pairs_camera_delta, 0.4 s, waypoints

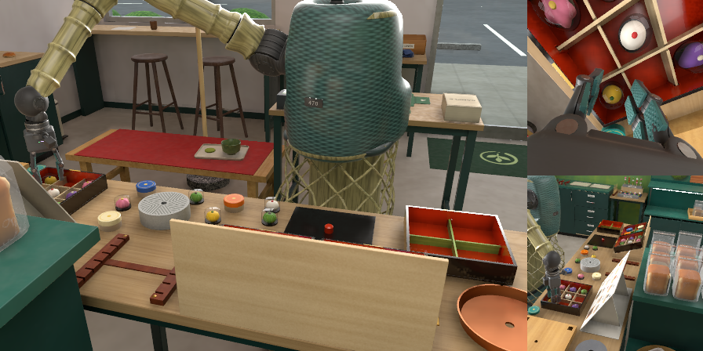R -657 -3 1390, 1 90 43, -88 21 -42, 49. Base. Camera 1460, -1 -91 -42

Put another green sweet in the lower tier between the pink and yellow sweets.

position x=+8 y=-21 z=-13 rotation rx=+0.0 ry=+0.0 rz=+0.1 | base forward=+0 left=+0 turn_left=+0.0
